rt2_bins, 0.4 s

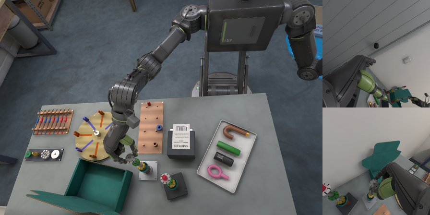R 690 -391 277, 35 29 -89, 62 -78 -1, 14, tips 15 24 125, 15 63 126, 7 44 67, -10 41 60, -22 40 54. L 380 365 286, 48 -87 8, -88 -47 12, 96, tips 15 12 123, 21 -106 124, 4 -106 125, -13 -107 122, -28 -104 102. Base. Camera 798 -166 878, -43 -20 -88, -12 98 -17

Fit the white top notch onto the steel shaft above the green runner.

0 128 128 127 128 128 128 208 127 120 129 127 136 129 128 128 128 128 128 128 128 128 128 128 128 128 128 128 128 0 128 128 128 128 128 128 128 128 128 128 128 128 128 128 128 128 128 128
